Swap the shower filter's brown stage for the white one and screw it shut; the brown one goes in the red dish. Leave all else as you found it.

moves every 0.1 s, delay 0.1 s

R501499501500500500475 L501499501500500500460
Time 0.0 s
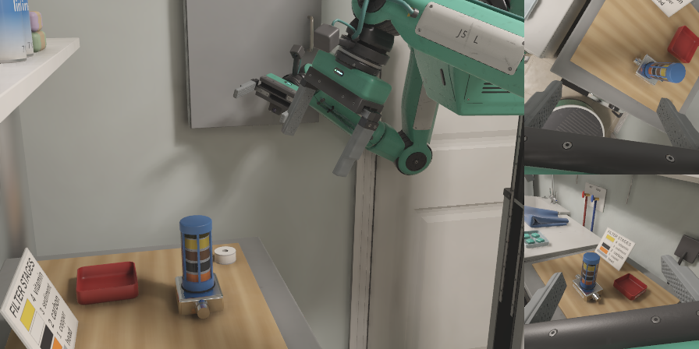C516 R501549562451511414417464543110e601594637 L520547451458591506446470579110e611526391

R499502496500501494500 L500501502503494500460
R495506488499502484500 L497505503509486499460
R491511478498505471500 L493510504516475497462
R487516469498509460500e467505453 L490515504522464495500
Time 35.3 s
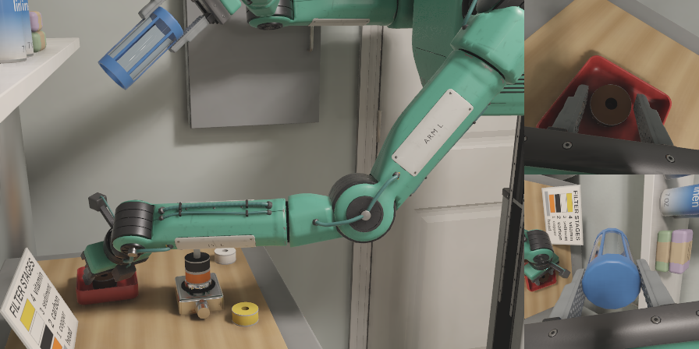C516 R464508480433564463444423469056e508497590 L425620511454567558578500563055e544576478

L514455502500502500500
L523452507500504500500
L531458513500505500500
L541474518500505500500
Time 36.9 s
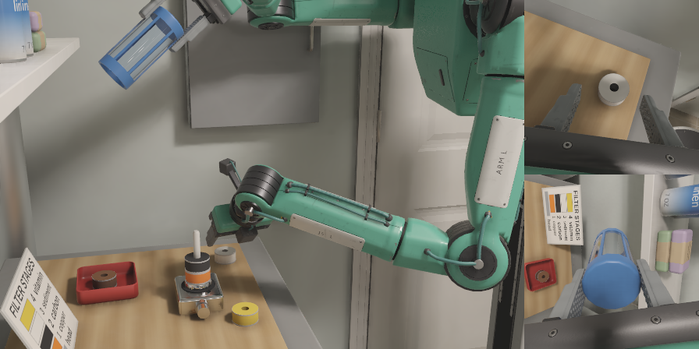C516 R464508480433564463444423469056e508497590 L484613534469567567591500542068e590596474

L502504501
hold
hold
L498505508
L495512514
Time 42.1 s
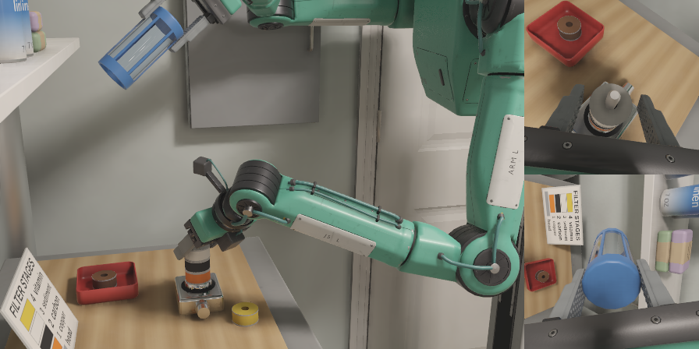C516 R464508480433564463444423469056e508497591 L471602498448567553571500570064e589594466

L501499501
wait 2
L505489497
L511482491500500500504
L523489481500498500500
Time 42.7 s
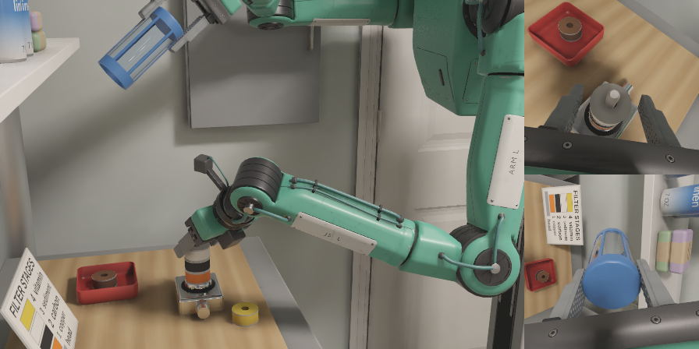C516 R464508480433564463444423469056e508497591 L472600497448567553571500570064e589594466

L534504474500496500500
L539517471500495500500
L539525471500495500500
L538529472500495500500e548497493
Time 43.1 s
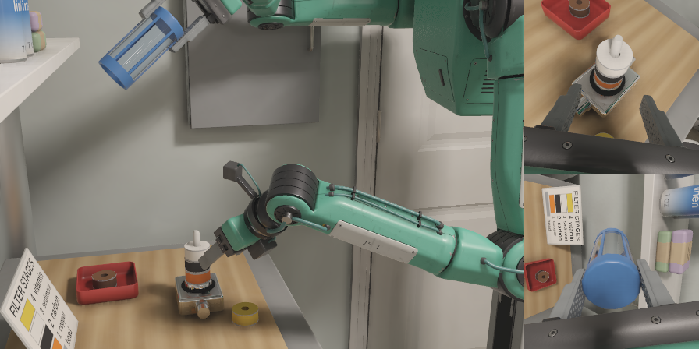C516 R464508480433564463444423469056e508497591 L485603486445567550567500574068e602595462

L536528473500495500500
L529522478500496500500
L521514486500497500500
L511507494
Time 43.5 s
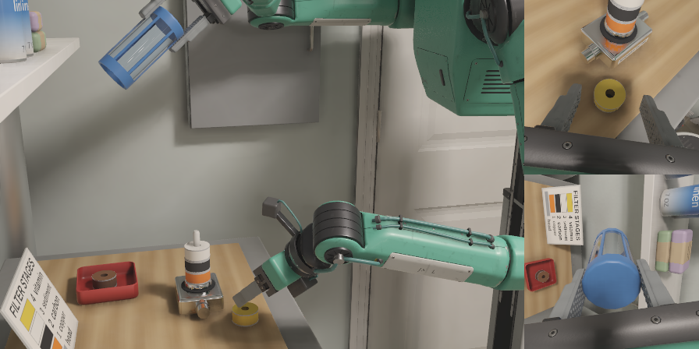C516 R464508480433564463444423469056e508497591 L499613475442567547562500578068e621593460

hold
hold
hold
L495506506
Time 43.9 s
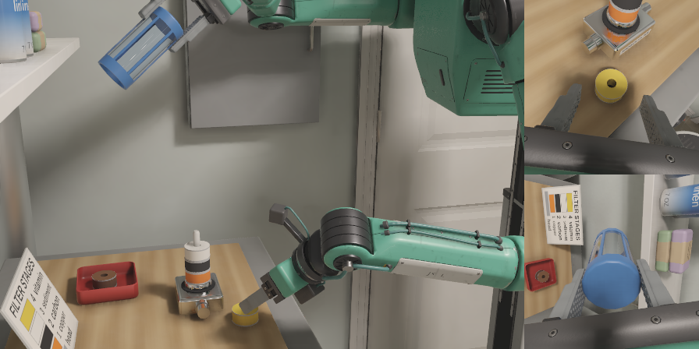C516 R464508480433564463444423469056e508497591 L500615474441567546561499579068e624592460

L489513510499500500500
L486516513
L487515512
L489513510
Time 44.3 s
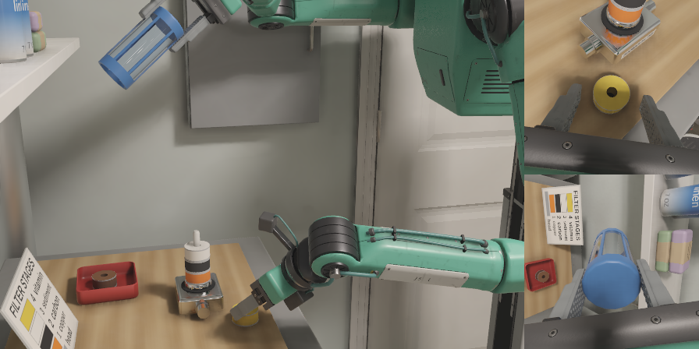C516 R464508480433564463444423469056e508497591 L495620478441567546561500579068e621594463

L492509508
L496505505
hold
hold
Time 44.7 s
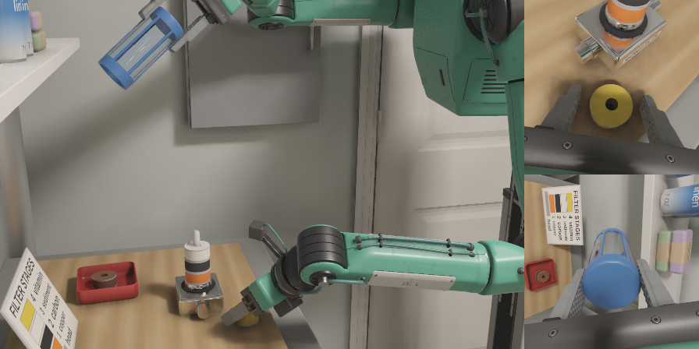C516 R464508480433564463444423469056e508497591 L492624480441567545561500579068e617595465

L501498501500500500472
hold
hold
hold
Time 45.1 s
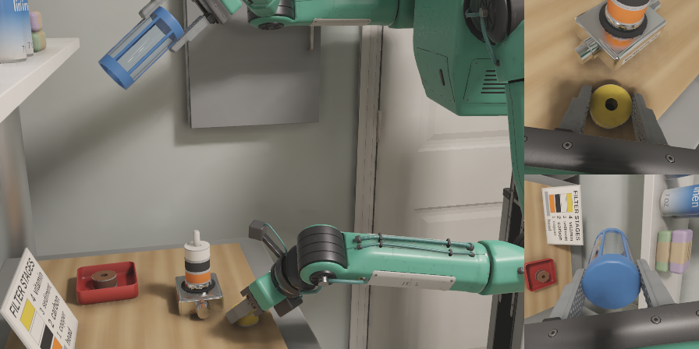C516 R464508480433564463444423469056e508497591 L492624480441567546561500579044e617595465

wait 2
L501490501
L500479501
L497465503499501501500
L494456506500502501500
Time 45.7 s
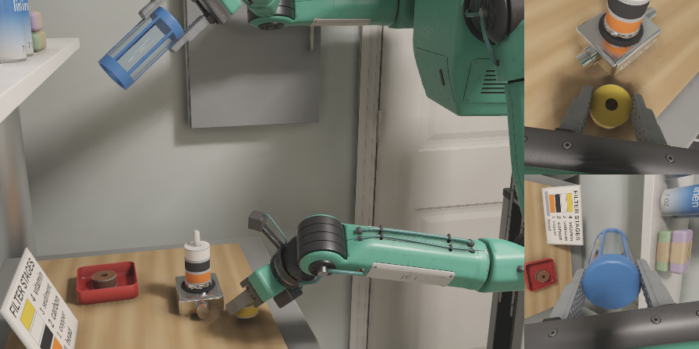C516 R464508480433564463444423469056e508497591 L492619481442567546561500579044e617595465

L490452510500503500500
L487452513500503500500
L484452515500504500500e463498490
L484453516500504500500
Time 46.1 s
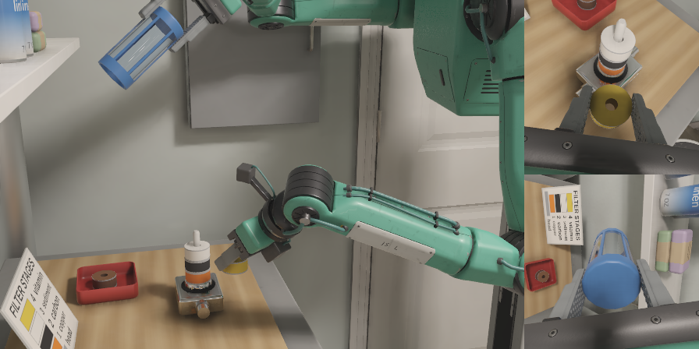C516 R464508480433564463444423469056e508497591 L487599484443567548564501576044e608595462

L480457518500504500500
L476464522500504500500
L473479524500504500500
L473495524500503500500
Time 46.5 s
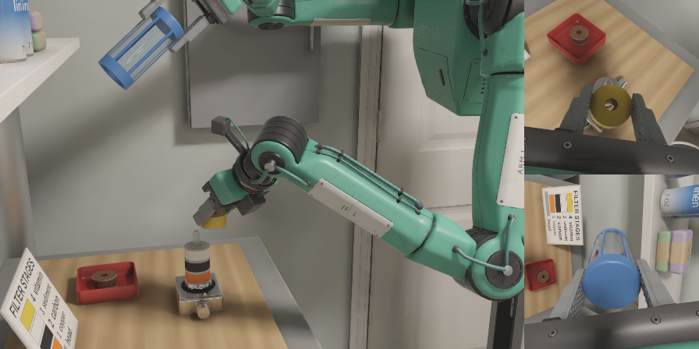C516 R464508480433564463444423469056e508497591 L478583492446567551569501572044e590593460

L482507517
L493511508
L500508502
hold
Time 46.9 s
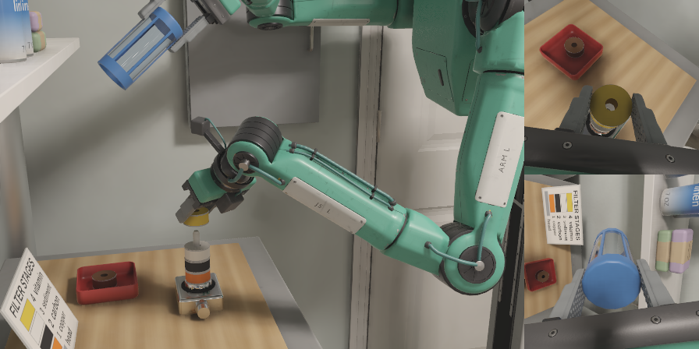C516 R464508480433564463444423469056e508497591 L471586498447567552570500571044e582593464

L501500501
hold
hold
hold
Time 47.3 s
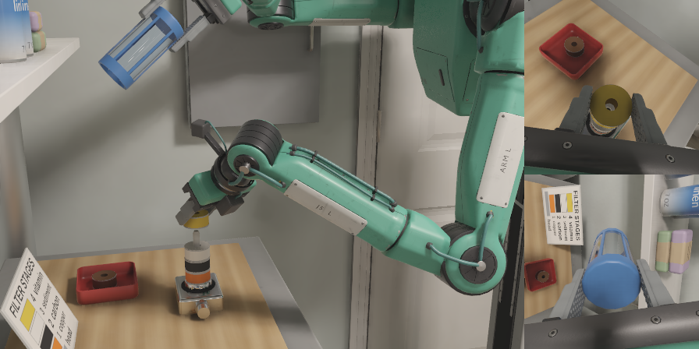C516 R464508480433564463444423469056e508497591 L471587498447567552570500571044e583593464

L501503500
L501507500501500500500
L501510501
L501510501
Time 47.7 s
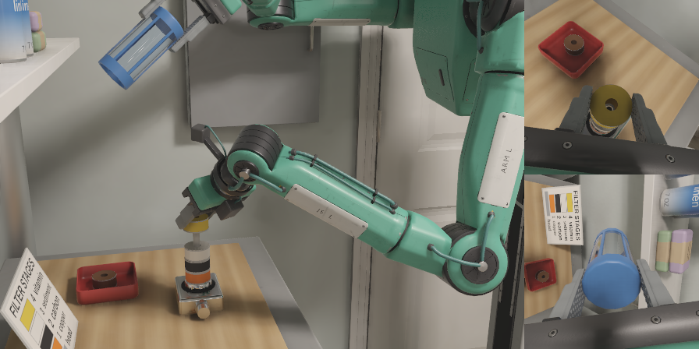C516 R464508480433564463444423469056e508497591 L471589498447567552570500571044e584593465

L501511501
L502511501
L502511501
L501510501499500500520
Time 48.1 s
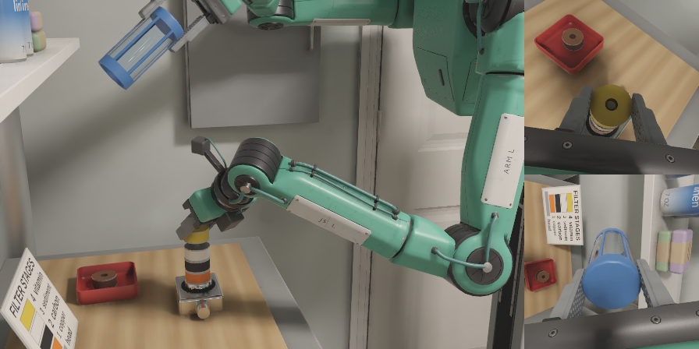C516 R464508480433564463444423469056e508497591 L471594498447567553570500571044e586594465

L501506501
L501502501500500500500
hold
hold
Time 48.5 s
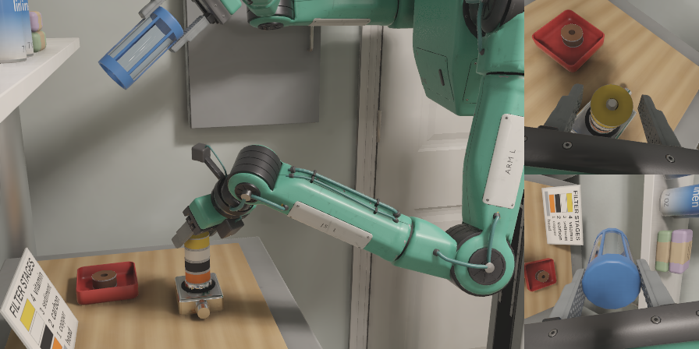C516 R464508480433564463444423469056e508497591 L471596498448567552570500571064e587594466

hold
R503510504507496498500 L505490497
R505522507515490496500 L510482492500501500481
R507531510522483495500 L516484485500505501500
R509536511525478494500 L520494480501510501500
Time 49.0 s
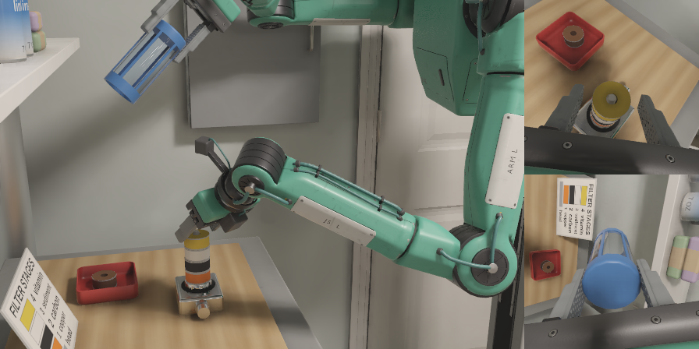C516 R465515482439572466445431453056e508496591 L473592495448567553571500570052e587594464

R509539511527474493500 L521507476502515501500
R510539511526472492500 L518516475503518501500
R509539512524470491500e501508494 L510524476503519501500
R509539513522469491500e502512491 L502527478502519501500e494495487
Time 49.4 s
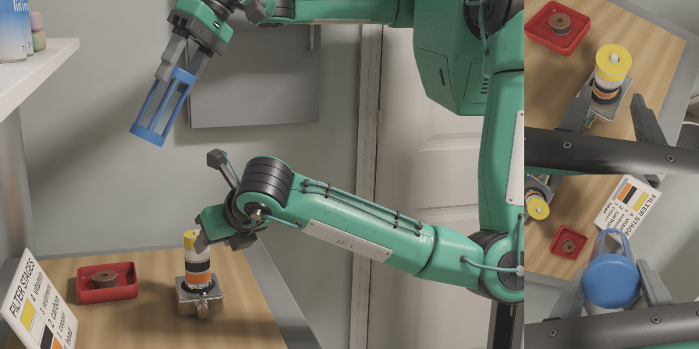C516 R468531486458588477466461415056e508496590 L481596485460565565585499553045e591591454

R509539513520468490500e503513489 L496530480502519501500e479487481
R509537513519468489500e504513488 L492530482502518501500
R510537512517467487500 L493526483501515501500
R510536511514467487500 L496519488501511501500
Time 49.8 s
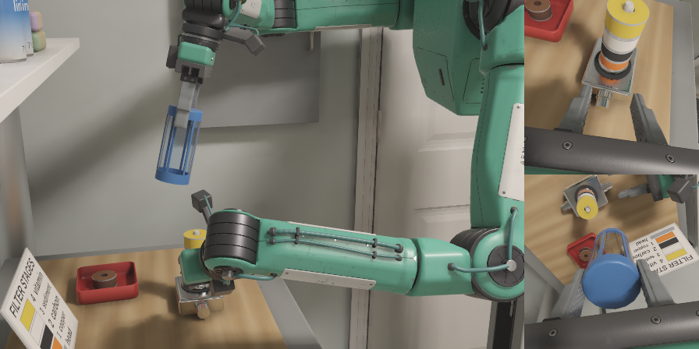C516 R471548491481598489506490401056e509501587 L478609476478562575596500529045e585587446

R509534510511466488500 L498509494500506501500
R508531509508467491500 L500501499500502500500
R505526506505472495500
R503520503502480498500
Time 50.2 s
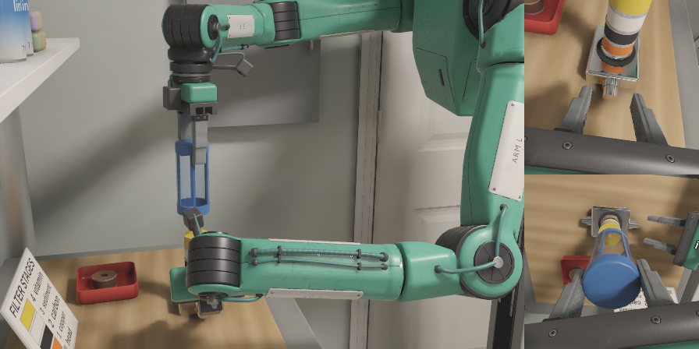C516 R474563494500600499551500414056e510507582 L477613473483561578598500521045e579585444

R502510502500489500500
R501503502
hold
hold
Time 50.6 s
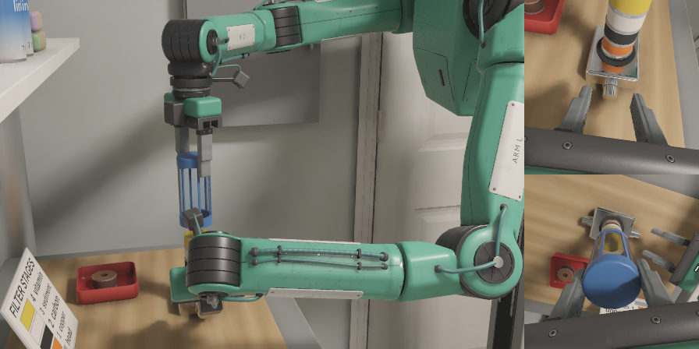C516 R474567494500600500563500422056e511510581 L477613473483561577598500521045e579585444

R502503501 L500505505
R503507502 L500512510499500500500
R502511502 L499517514
R501512502500500501500 L499517514
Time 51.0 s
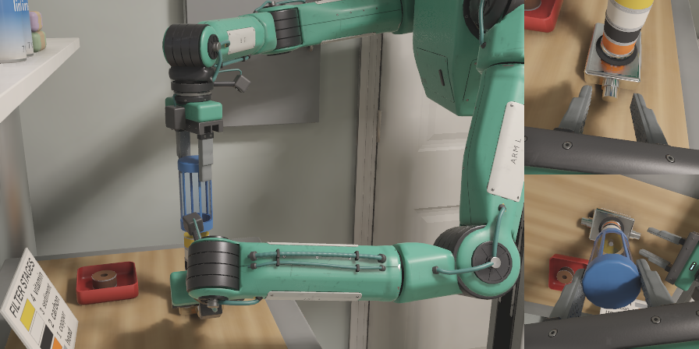C516 R475569494500600500563500422056e511511581 L477617476483562577598500521045e579585445

R501514501 L499514512
R502517501 L500511509
R502523501 L500509507
R501528501 L500507507
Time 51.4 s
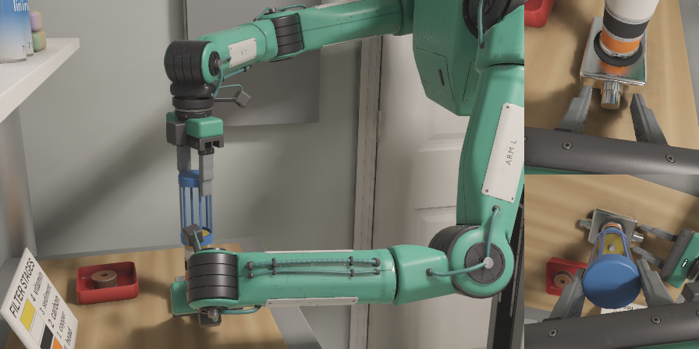C516 R475576494500600500563500422056e512514581 L476623480483562577598500521045e579587449

R501532502 L500504505
R501530502 L500500502499500500460
R501524501 L501499501499500500460
R501516501 L501498501500500500467
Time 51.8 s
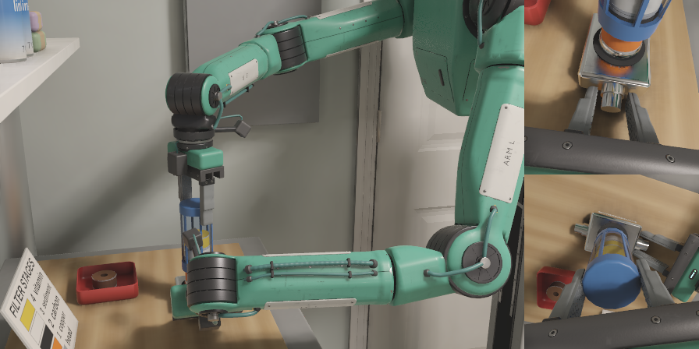C516 R475590494500600500563500422056e513520579 L476625482483562577598500521026e578587450

R502511501
R502509501
hold
R501501502
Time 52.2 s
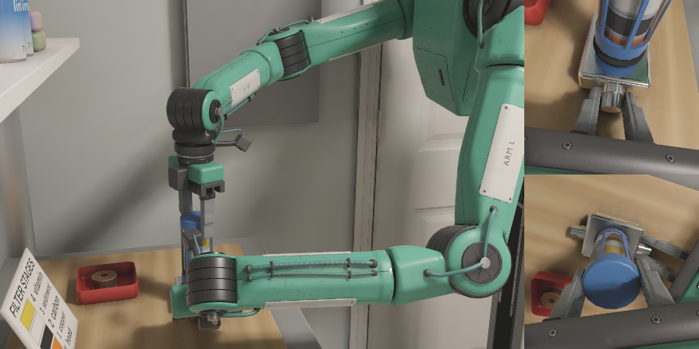C516 R475595494500600500562500422056e515523578 L476625482483562577598500521026e578587450

hold
hold
R502500502500508500500
R502501502500519500500
R502501502500534500500
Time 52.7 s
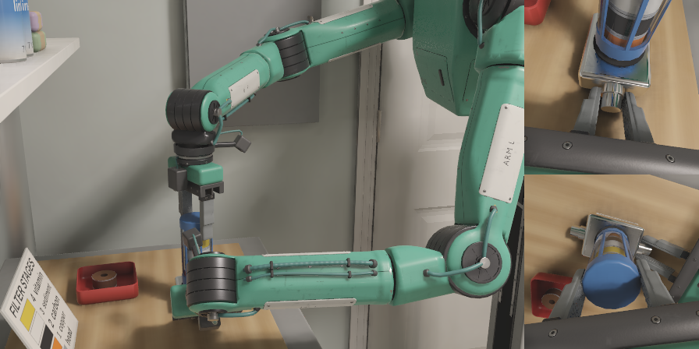C516 R474595494500600500559500419056e515524578 L476625482484562577598500521026e578587450

R502501502500547500500e504507496
R502501502500555500500
R502501502499557501500
R502500502499556501500
